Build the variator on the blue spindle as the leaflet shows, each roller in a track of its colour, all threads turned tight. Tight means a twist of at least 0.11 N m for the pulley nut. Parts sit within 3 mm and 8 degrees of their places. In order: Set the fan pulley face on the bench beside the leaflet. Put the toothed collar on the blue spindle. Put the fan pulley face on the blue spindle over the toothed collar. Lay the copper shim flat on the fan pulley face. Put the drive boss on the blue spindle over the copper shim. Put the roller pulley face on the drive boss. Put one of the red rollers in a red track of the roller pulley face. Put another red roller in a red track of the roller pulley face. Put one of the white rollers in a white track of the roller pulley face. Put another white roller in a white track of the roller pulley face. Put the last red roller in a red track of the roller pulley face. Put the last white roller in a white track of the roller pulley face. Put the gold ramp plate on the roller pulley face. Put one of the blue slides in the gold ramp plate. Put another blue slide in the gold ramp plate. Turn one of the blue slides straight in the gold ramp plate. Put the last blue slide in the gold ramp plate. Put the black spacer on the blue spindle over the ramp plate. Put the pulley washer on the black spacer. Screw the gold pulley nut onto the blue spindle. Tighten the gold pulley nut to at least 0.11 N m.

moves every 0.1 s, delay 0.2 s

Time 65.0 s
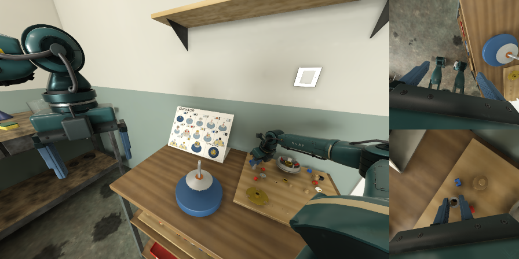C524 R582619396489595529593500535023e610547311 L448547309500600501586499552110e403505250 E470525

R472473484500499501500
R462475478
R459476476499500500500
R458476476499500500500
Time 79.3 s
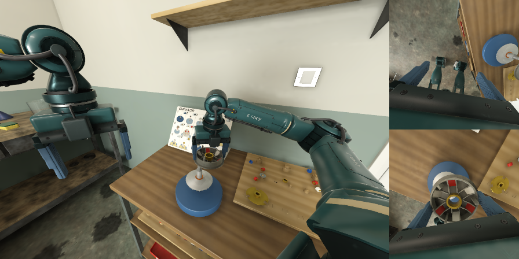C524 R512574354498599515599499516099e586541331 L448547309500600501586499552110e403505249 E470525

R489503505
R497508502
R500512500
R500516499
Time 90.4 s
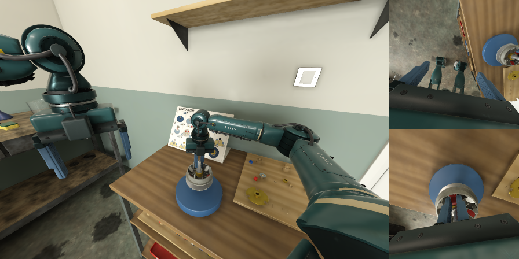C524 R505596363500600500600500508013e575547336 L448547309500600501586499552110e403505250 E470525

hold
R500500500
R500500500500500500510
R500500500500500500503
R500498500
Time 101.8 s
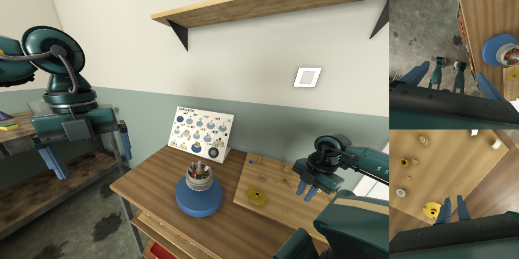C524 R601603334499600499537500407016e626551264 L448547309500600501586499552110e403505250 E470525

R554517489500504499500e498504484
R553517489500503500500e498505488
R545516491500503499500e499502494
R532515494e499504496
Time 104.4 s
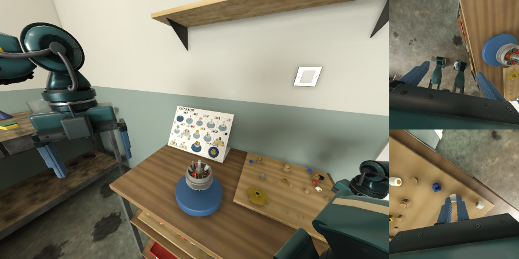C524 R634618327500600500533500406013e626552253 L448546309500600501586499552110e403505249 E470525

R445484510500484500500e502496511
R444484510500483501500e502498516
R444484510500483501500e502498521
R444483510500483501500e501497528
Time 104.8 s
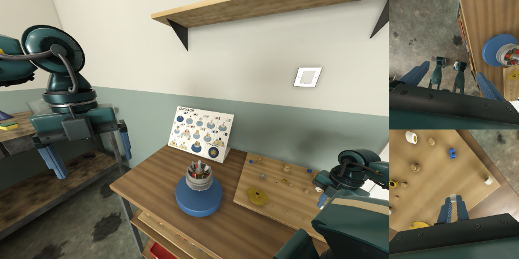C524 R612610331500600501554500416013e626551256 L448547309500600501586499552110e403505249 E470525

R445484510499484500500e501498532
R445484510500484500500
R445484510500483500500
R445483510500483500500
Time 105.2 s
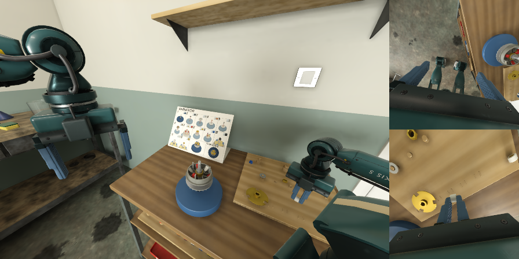C524 R589604335500600500572500431013e626550269 L448547309500600501586499552110e403505250 E470525

R445484510500484501500
R445484510500484501500
R445484510500483500500
R445484511500483500500
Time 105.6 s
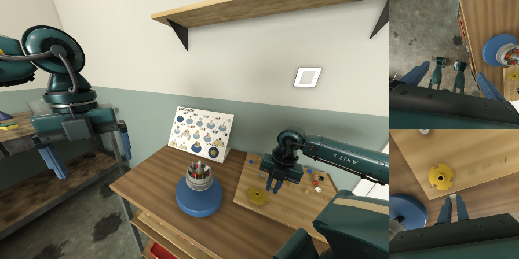C524 R569598338500600500585500447013e624548283 L448547309500600501586499552110e403505250 E470525

R445484511500484500500
R445484511500484500500
R445484511500484500500
R445484511500484501500e460487543
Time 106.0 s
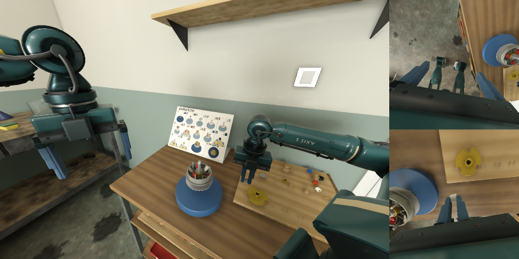C524 R545592342500600500595500469013e614545305 L448547309500600501586499552110e403505250 E470525

R445484511500483501500e457484539
R446484511501483500500
R447489510501484500500
R452497509500486501500
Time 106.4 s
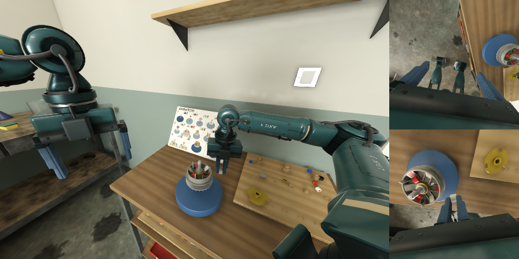C524 R522585346500600500600500492013e597539324 L448547309500600501586499552110e403505250 E470525

R470510506500491501500
R489519503
R500516500
hold
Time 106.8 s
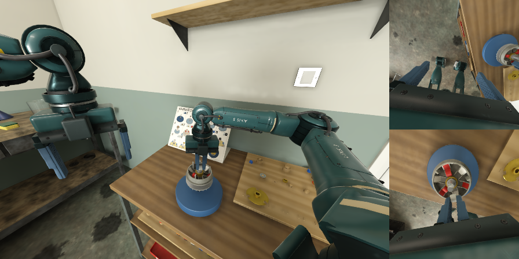C524 R506586349500600500600500509013e580536334 L448547309500600501586499552110e403505249 E470525

hold
hold
hold
R502502501500496499500
R503505501500493499500
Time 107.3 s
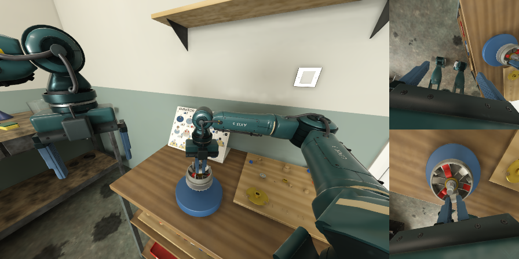C524 R506588349500600500600500509013e580538334 L448547309500600501586499552110e403505249 E470525

R502511501
R501515500500498500500
R500515500
R500512500
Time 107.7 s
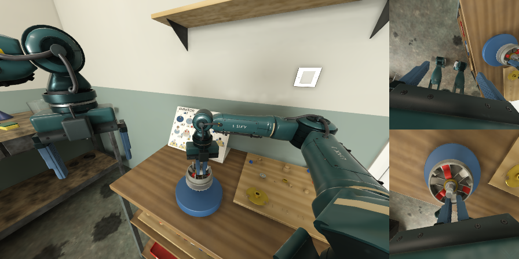C524 R507591349500600500599500515013e581539334 L448547309500600501586499552110e403505250 E470525

R500507500
hold
hold
hold
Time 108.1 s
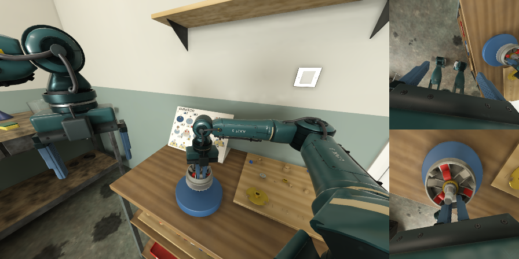C524 R507596349500600500599500516013e581541334 L448547309500600501586499552110e403505249 E470525

R500500500500500500510
R500500500500500500503
R500492500
R500478500
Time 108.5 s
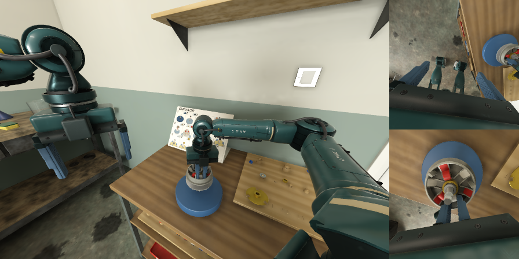C524 R507596349500600500599500516016e581541334 L448547309500600501586499552110e403505249 E470525

R508471497500498500500
R524473492500494500500
R539486487500490500500
R548501484500487501500
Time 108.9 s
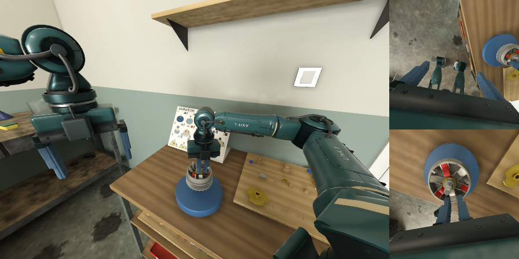C524 R509587348500600500598500518016e582539333 L448547309500600501586499552110e403505250 E470525

R552511483500486500500
R554514482500487500500
R553514482500487500500
R553515482500487500500
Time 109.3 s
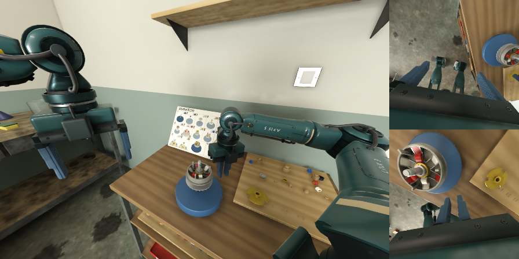C524 R529588343500600500594500535016e599541322 L448547309500600501586499552110e403505249 E470525

R553515483500486500500
R553514483500486500500e530511442
R553514483501486500500e525513439
R553514483501487500500
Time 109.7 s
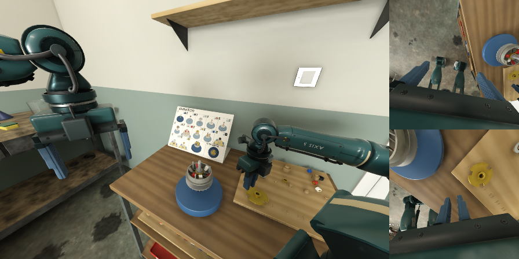C524 R552594336500600500585500552016e616545302 L448547309501600501586499552110e403505249 E470525

R553514483501487500500
R553515484500486499500
R553514484500486499500
R554514484501486500500e499505447
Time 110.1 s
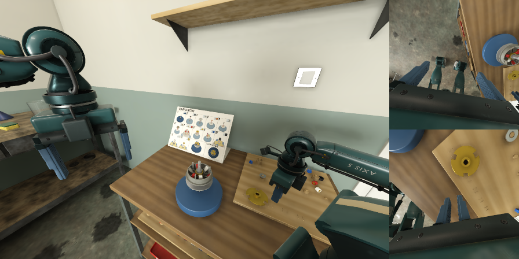C524 R577600328500600500572500569016e626550271 L448547309500600501586499552110e403505250 E470525

R554514483501486500500e496505451
R554514483501486499500e494503456
R553514484501486499500e493499464
R553515484501486499500e493498468
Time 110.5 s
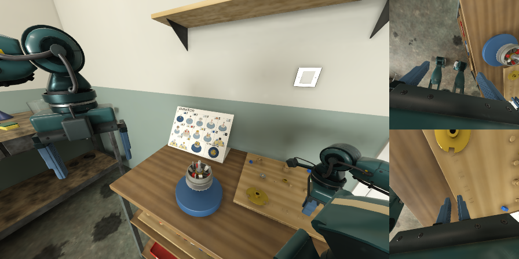C524 R597605322500600500559500581016e626551254 L448547309500600501586499552110e403505250 E470525

R554515484501487499500e493499476
R553514483501487499500e493501479
R545513486501488499500e495502487
R532513490500491499500e497504492
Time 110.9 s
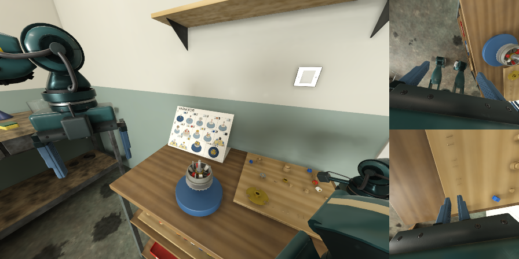C524 R619611316500600500543500590016e623551241 L448547309500600501586499552110e403505249 E470525

R519510495500495500500e499501497
R508505497500498500500e500499500
hold
hold
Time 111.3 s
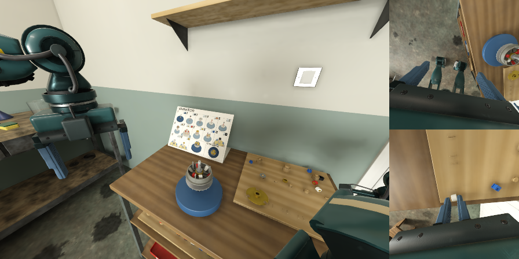C524 R631616312500600500533500594016e622552237 L448547309500600501586499552110e403505249 E470525

hold
hold
R501507500500500500506
R502513500e501499503
R502515500e502494505
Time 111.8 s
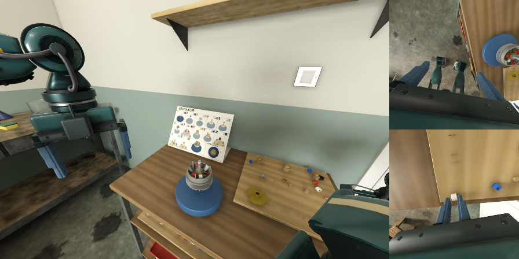C524 R631615312500600500533500595016e622551237 L448547309500600501586499552110e403505249 E470525

R501513499e502491504
R500508499e501496502
hold
hold
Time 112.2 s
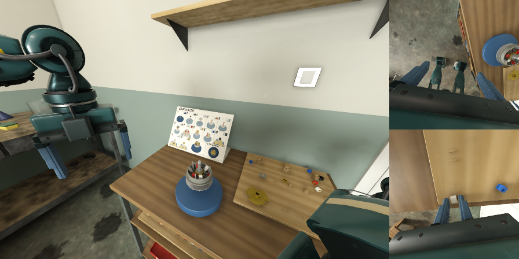C524 R632621312500600500532500595022e623550238 L448547309500600501586499552110e403505250 E470525

hold
hold
R500500500500500500487
hold
hold
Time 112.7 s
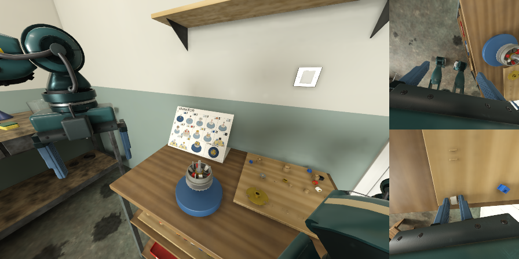C524 R632621312500600500532500595022e623549238 L448547309500600501586499552110e403505249 E470525

hold
R497494501
R492483503500500500494
R480476508
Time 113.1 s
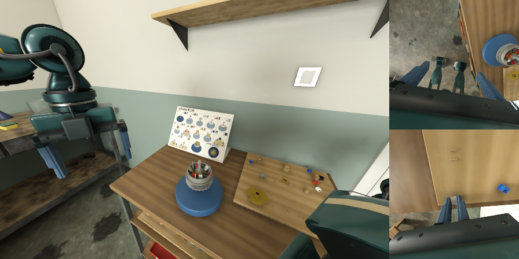C524 R632621312500600500532500595013e623549238 L448547309500600501586499552110e403505249 E470525

R464476513499500500500e503496508
R453478518
R450479519
R450480518e507496525
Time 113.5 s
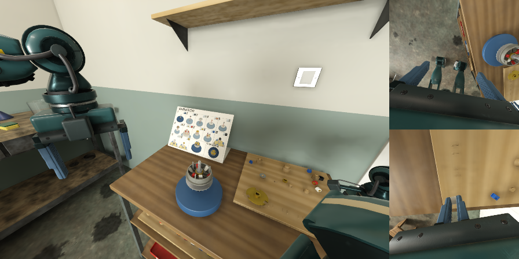C524 R621613315500600500533500595013e623548240 L448547309500600501586499552110e403505250 E470525

R450479518499500501500e507499531
R451479518e506501537
R451479519e505499541
R451479518e503499544
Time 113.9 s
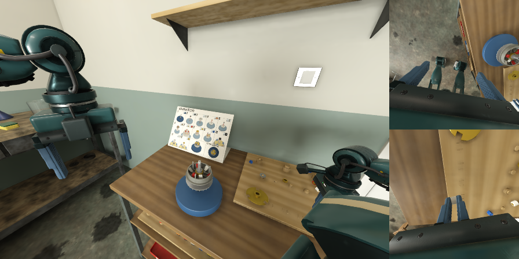C524 R598603324500600500533500594013e626546254 L448547309500600501586499552110e403505249 E470525

R450479518500501500500e500500550
R451479518e496501554
R451479519
R451479519499500501500
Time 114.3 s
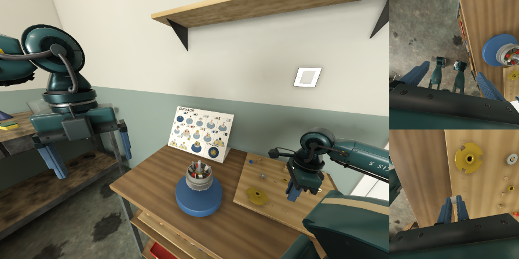C524 R580595330501600500534500594013e627545268 L448547309500600501586499552110e403505250 E470525

R451479519
R451479519
R451479519500500500500
R451479519
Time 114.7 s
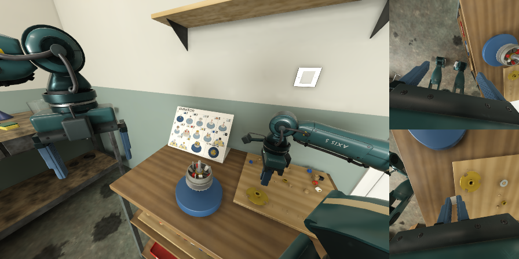C524 R559586338500600500534500594013e621545292 L448547309500600501586499552110e403505249 E470525

R451480519500501500500
R451480519
R450479519e457489541
R450479519
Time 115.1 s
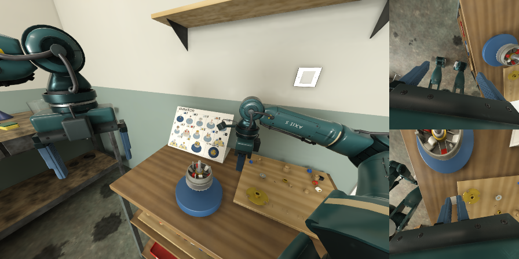C524 R538578345500600499535501594013e607543314 L448547309500600501586499552110e403505249 E470525

R451478519
R451479519500500500500
R450480519e451480522
R455492518e457483516
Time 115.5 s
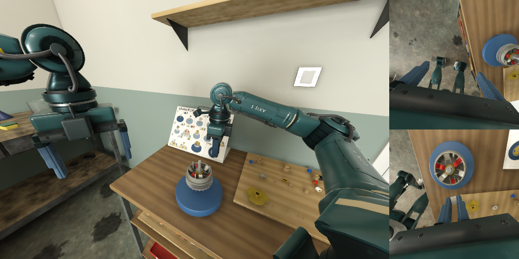C524 R517569352500600499535501594013e588538330 L448547309500600501586499552110e403505249 E470525

R465513515501501500500e471495510
R478536510
R491550504
R498549501
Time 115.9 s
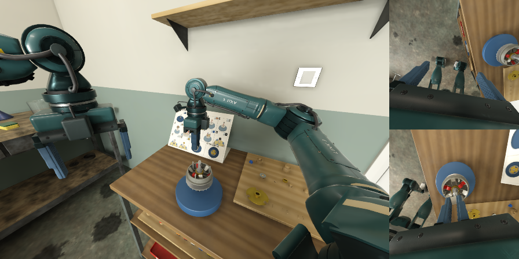C524 R500570359501600499536500593013e571533337 L448547309500600501586499552110e403505250 E470525

R501538500
R500523500
R501510499
hold
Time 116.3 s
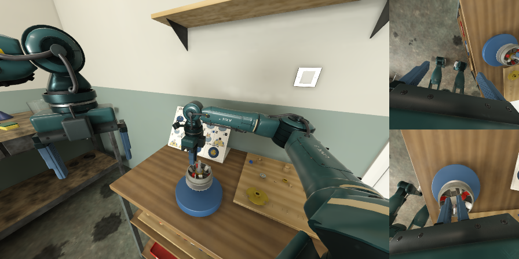C524 R498587359500600499536500593013e570540338 L448547309500600501586499552110e403505249 E470525

R501500500
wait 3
R499501500500499500500
R498504499
R499510499
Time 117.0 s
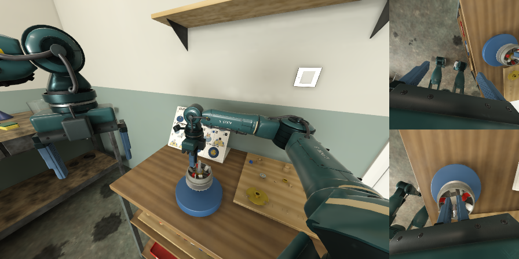C524 R499589359500600500536500593013e571541337 L448547309500600501586499552110e403505250 E470525

R500515500
R500515501
R500512500
R500506500
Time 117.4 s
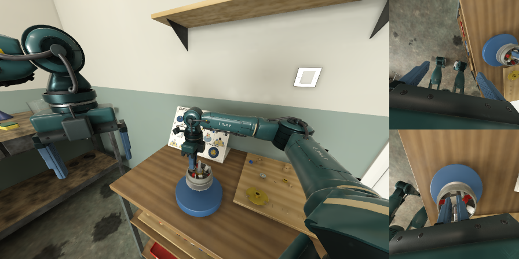C524 R498592359500600500535500594013e571543338 L448547309500600501586499552110e403505250 E470525

R500502500
hold
hold
R500500500500500500510
R500500500500500500503
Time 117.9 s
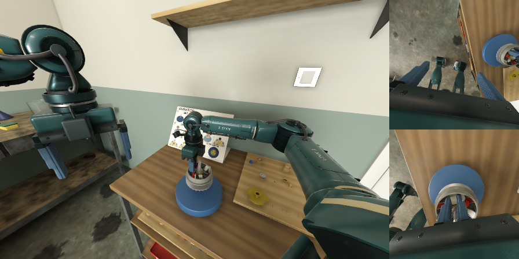C524 R498596359500600500535500594013e571544338 L448547309500600501586499552110e403505249 E470525

R500493500
R501480501
R500464500
R500452500
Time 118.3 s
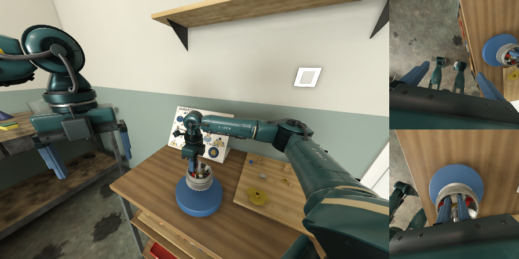C524 R498594359500600500535500594016e571544337 L448547309500600501586499552110e403505249 E470525

R509453500500501500500
R525465501500504500500
R541485501500507500500e533495487
R550503502500508500500e542503482
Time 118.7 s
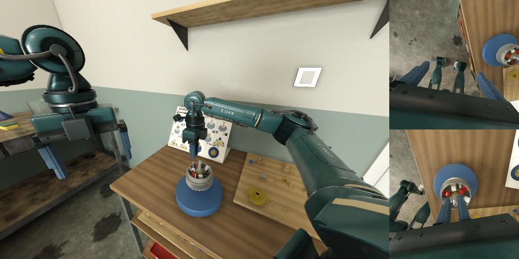C524 R501576359500600500536500593016e571538337 L448547309500600501586499552110e403505250 E470525

R553514502500509500500e545509478
R554517502500509500500e542511476
R554516502500509500500e540509473
R554516503500509500500
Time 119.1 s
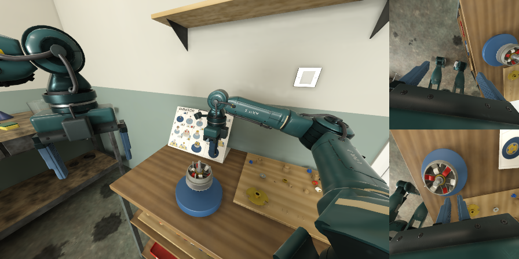C524 R521577360500600500547500588016e587538331 L448547309500600501586499552110e403505249 E470525

R554516503500509500500
R553517502499509499500
R553516503500510499500
R554517503500510500500
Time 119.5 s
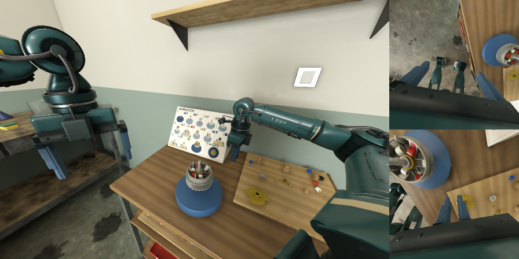C524 R544584362499600500558500582016e603542319 L448547309500600501586499552110e403505249 E470525

R554516503500509500500
R554516502500509500500
R554516503500509500500
R554517503500509500500
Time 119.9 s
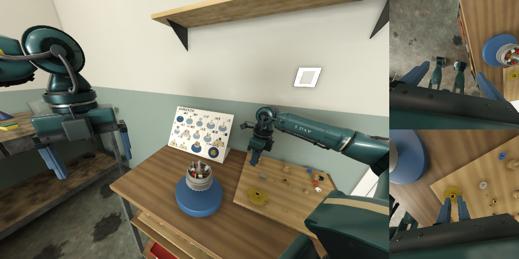C524 R569591364500600500570500572016e615544304 L448547309500600501586499552110e403505249 E470525

R554516503500509499500e511503479
R554516503501510499500e509504482
R554516503501510500500e507503485
R554516503500509500500e505501488
